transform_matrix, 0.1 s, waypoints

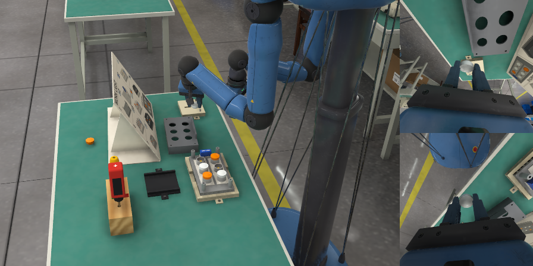R 258 62 117, 0 0 -100, -18 98 0, 31. L 409 122 130, 17 -38 -91, 91 42 -1, 31. Base. Camera -626 1399 1089, 51 -65 -56, -78 -62 1
right matrix: -0.984 -0.180 0.002 0.258 -0.180 0.984 0.001 0.062 -0.003 0.001 -1.000 0.117; gripper: 0.031
left matrix: -0.385 0.907 0.172 0.409 0.822 0.422 -0.382 0.122 -0.419 -0.006 -0.908 0.130; gripper: 0.031
base: 0.000 0.000 0.000

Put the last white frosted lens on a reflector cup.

right matrix: -0.985 -0.171 0.003 0.258 -0.171 0.985 0.002 0.062 -0.003 0.001 -1.000 0.117; gripper: 0.029
left matrix: -0.385 0.907 0.172 0.409 0.823 0.422 -0.382 0.122 -0.419 -0.005 -0.908 0.130; gripper: 0.027
base: -0.003 -0.009 0.129
